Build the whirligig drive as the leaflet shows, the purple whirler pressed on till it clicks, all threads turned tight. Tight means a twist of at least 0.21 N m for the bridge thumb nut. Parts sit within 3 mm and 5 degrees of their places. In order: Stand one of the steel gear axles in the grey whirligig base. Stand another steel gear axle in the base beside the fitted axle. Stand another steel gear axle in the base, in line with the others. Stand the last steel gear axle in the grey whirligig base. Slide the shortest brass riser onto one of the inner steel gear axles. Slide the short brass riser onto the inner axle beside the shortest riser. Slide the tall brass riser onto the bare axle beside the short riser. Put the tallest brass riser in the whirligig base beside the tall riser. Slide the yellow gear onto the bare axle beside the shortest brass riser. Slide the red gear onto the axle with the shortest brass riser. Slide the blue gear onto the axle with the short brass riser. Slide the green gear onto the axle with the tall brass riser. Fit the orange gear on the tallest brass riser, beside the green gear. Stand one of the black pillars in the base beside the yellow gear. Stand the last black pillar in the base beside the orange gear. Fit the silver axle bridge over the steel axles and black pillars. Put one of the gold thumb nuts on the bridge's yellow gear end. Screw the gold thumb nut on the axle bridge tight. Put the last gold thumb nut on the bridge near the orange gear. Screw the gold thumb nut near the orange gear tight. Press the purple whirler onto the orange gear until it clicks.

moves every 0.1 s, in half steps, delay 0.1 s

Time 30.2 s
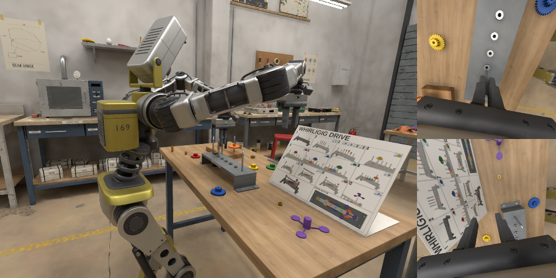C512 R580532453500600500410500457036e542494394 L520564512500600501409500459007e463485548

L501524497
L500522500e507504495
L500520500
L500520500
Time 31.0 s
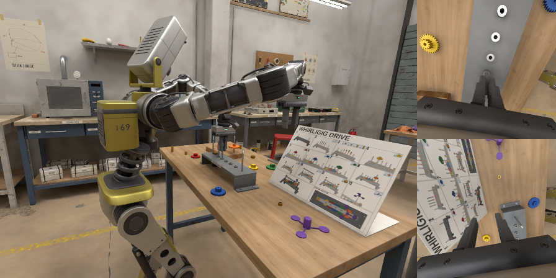C512 R580532453500600500410500457036e542493394 L521573511499600501409500459007e466489547

L500500500500500500511
hold
hold
hold
L500492500
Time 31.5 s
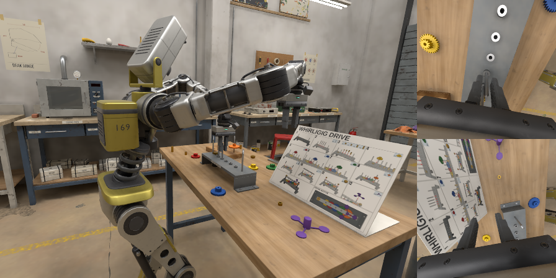C512 R580532453500600500410500457036e542493394 L521573511499600501409500459018e466489547

L500476500
L501450502
L501424502
L500418523
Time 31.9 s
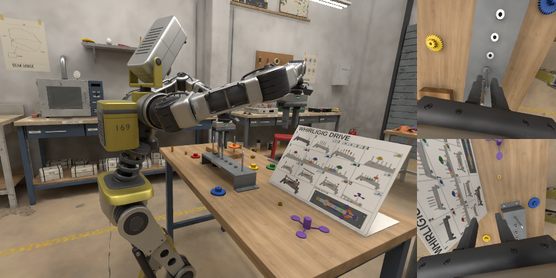C512 R580532453500600500410500457036e542493394 L521568512499600501409500459018e464486547

L498430560
L497460592500500500503
L498496611e464510541
L498520620e470522541
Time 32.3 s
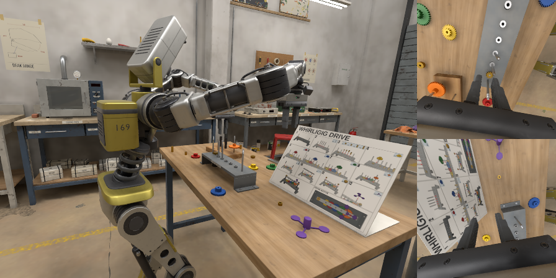C512 R580532453500600500410500457036e542493394 L521553523500600501409501459021e457482552

L498526620e474530539
L497526620498498501504e476532534
L497526620
L498526620
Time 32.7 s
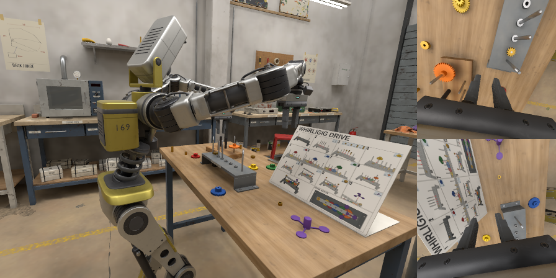C512 R580532453500600500410500457036e542493394 L520558553500600500409500458025e451488561

L498524620
L498522613502500499503
L499520603
L499516581
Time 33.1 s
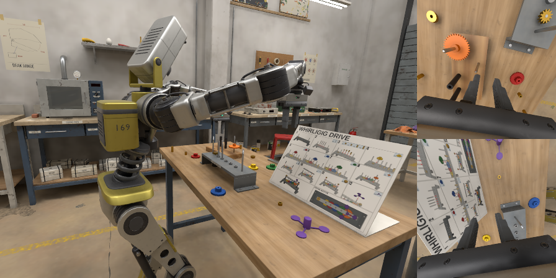C512 R580532453500600500410500457036e542494394 L520564578500600500409500458028e450497565

L501512555
L501506532
L500502513500500500500
hold
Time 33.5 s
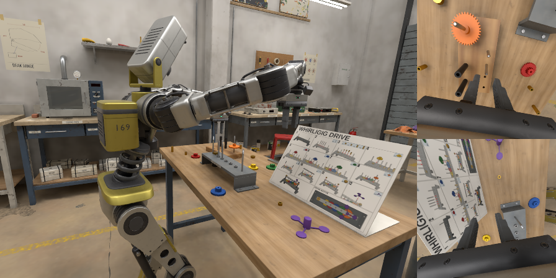C512 R580532453500600500410500457036e542494394 L520566589500600500409500458028e452502565

hold
hold
L500518500
L502538499
L500556500
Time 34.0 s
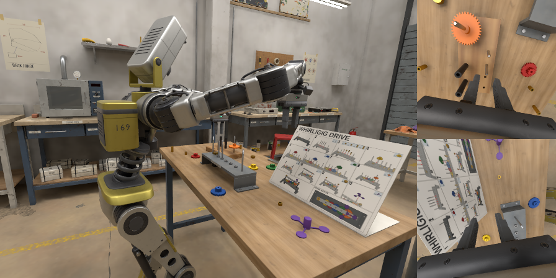C512 R580532453500600500410500457036e542493394 L520567589500600500409500459028e453503565

L500564500
L500558500
L500546500
L502532499
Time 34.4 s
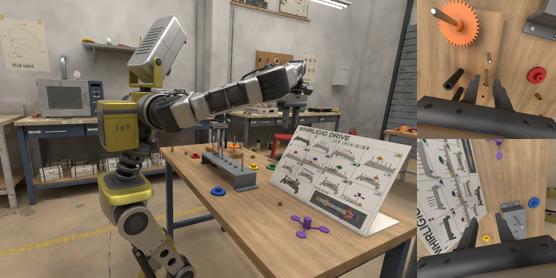C512 R580532453500600500410500457036e542494394 L520579589500600500409500458028e454509565

L499522498
L500510500
Le499496498
hold
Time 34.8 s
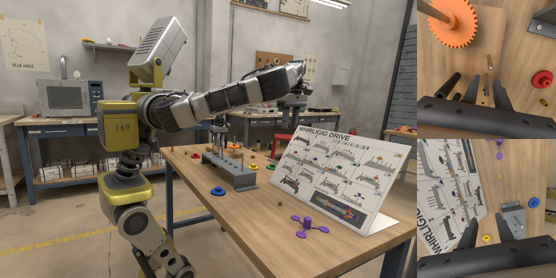C512 R580532453500600500410500457036e542494394 L520585589500600500409500458028e454512565

L502498499499500498472
hold
L500500500500500500500
L500500500
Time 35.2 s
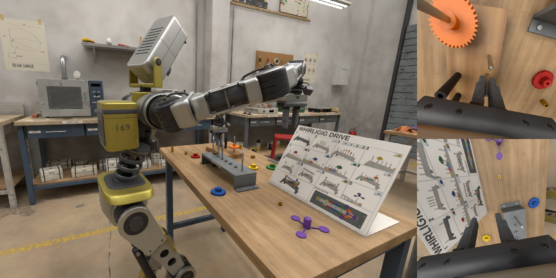C512 R580532453500600500410500457036e542494394 L520585589500600500409500458007e454511565

hold
hold
L500482500
L500460500
L500428500
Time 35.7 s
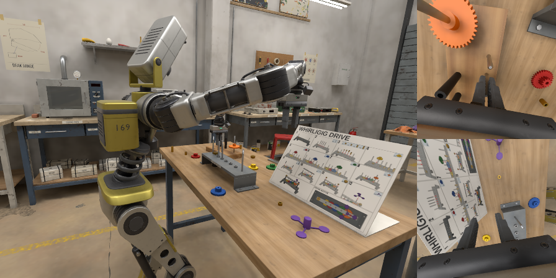C512 R580532453500600500410500457036e542494394 L520584589500600500409500459007e454511565

L501404497
L501388480
L502388459e488434490
L504410428
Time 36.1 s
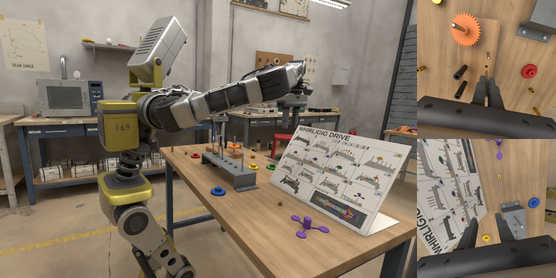C512 R580532453500600500410500457036e542494394 L520564587501600500409501458007e452501565

L504436399
L506458381
L508472376
L510480373e511464473
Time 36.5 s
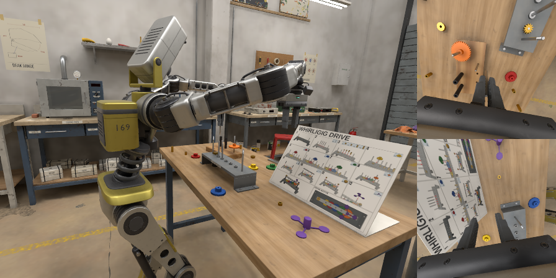C512 R580532453500600500410500457036e542494394 L521549567500600501409501458007e449489562

L509480371
L507478372
L508478374
L508480374
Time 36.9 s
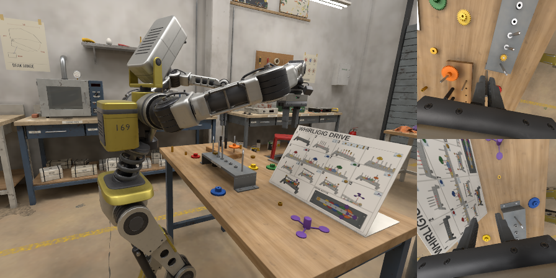C512 R580532453500600500410500457036e542493394 L523544539500600501409500458007e453481555

L508488374e535476445
L507516383
L506548400
L505580437
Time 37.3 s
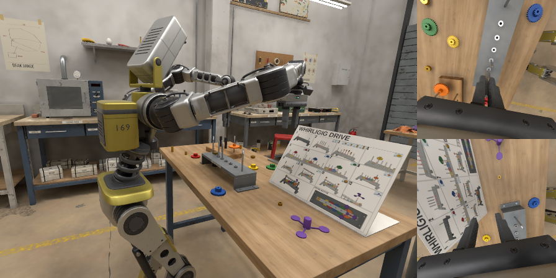C512 R580532453500600500410500457036e542494394 L524543512500600501409500458007e460477544

L503592473
L500576494
L500548500
L500522500
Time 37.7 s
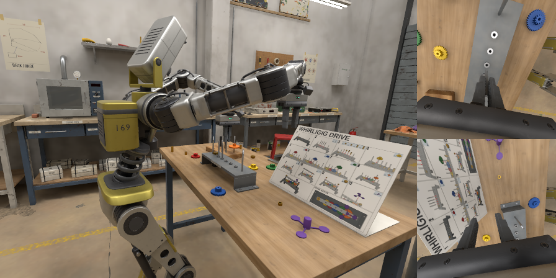C512 R580532453500600500410500457036e542494394 L525559503500600500409500458007e467484541

hold
hold
hold
L503510497
L504522492e511506490
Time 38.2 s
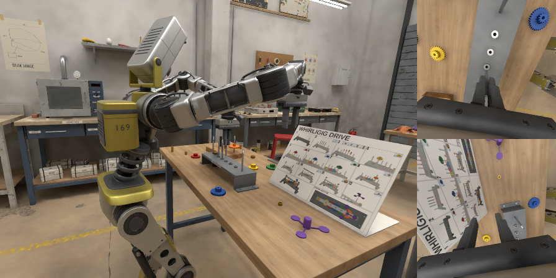C512 R580532453500600500410500457036e542494394 L525563503500600500409500458007e468485541

L502526493
L501522497
L500522500
L500522500
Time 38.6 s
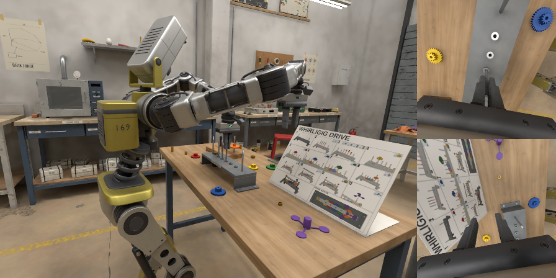C512 R580532453500600500410500457036e542493394 L525568502500600500409500458007e470487540

L500520500
L500518500
L500512500
hold
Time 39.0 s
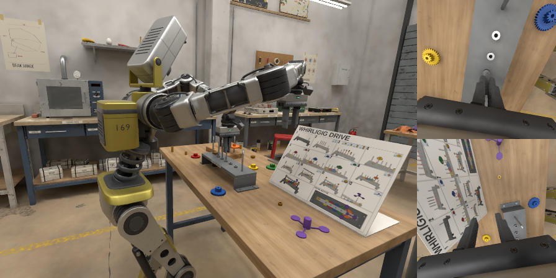C512 R580532453500600500410500457036e542493394 L525572502500600500409500458007e471489540

hold
L500500500500500500511
hold
hold
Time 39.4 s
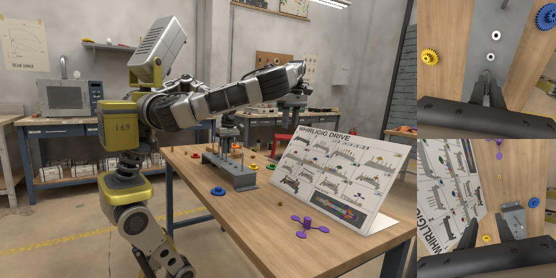C512 R580532453500600500410500457036e542493394 L525573502500600500409500458018e471489540

hold
L500498500
L500484500
L500464500
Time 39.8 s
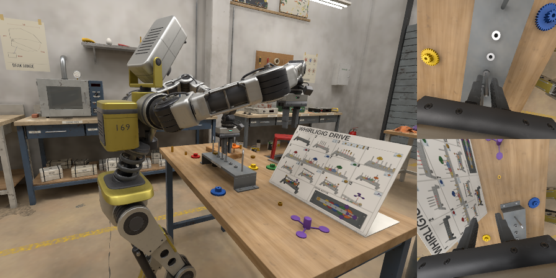C512 R580532453500600500410500457036e542493394 L525573502500600500409500458018e471489540

L500436500
L501416508
L500422540
L500444577500500500503e463480533
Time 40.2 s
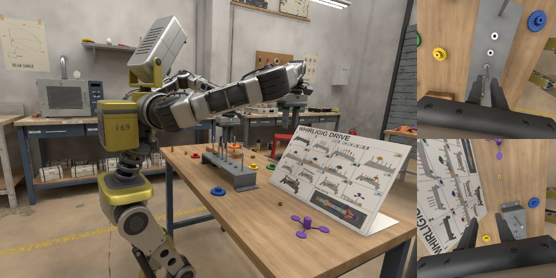C512 R580532453500600500410500457036e542493394 L525558503500600500409500459018e468484541

L501480604e464498543
L500510617
L499524621
L501526621500500500504
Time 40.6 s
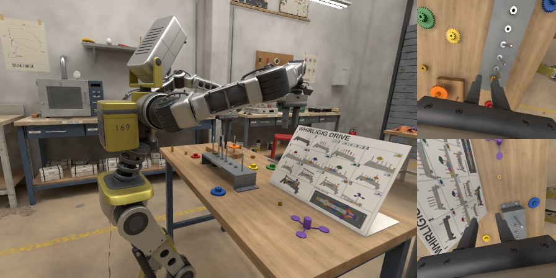C512 R580532453500600500410500457036e542494394 L525555526500600500409500459021e460483550

L501526621
L501526621
L500524619
L500524617502500499503e495528517
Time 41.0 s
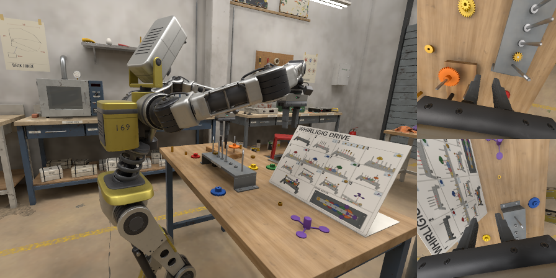C512 R580532453500600500410500457036e542494394 L525560550500600499409500459025e455491559

L499522609
L502518593
L501514568
L500508542
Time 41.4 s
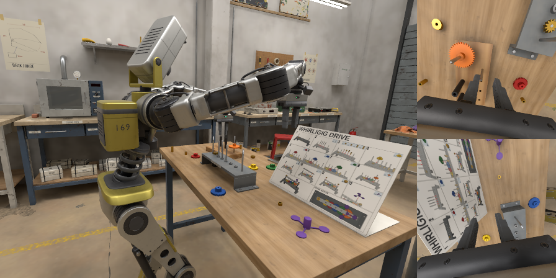C512 R580532453500600500410500457036e542493394 L525565573500600500409500458028e455498562

L501504521
hold
hold
hold
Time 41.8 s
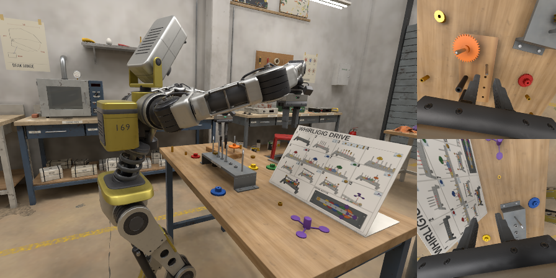C512 R580532453500600500410500457036e542493394 L526566579501600500409501459028e456501562

L500518500
L500538500
L500558500
L500564500
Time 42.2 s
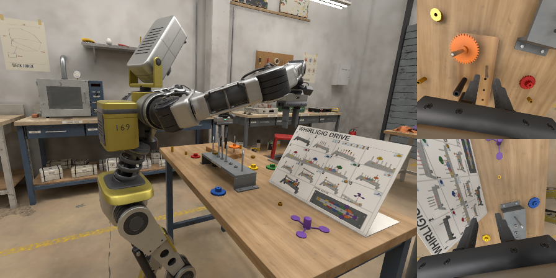C512 R580532453500600500410500457036e542493394 L526571579501600500409501459028e456502562

L499558498
L500546500
L500532500500502500500
L500520500
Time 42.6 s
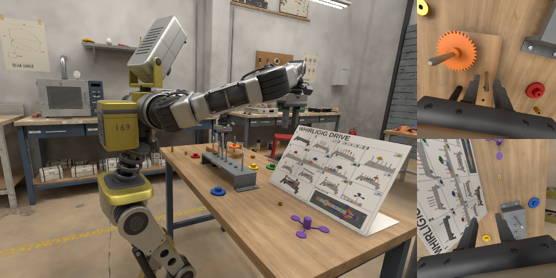C512 R580532453500600500410500457036e542493394 L526583579500600500409500459028e458509562

L500508500500500500500
L500504500
hold
L500500500500500500472
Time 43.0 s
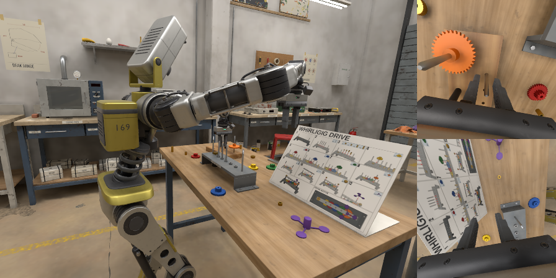C512 R580532453500600500410500457036e542493394 L526585579500600500409500459028e458510562

hold
hold
hold
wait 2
L500482500
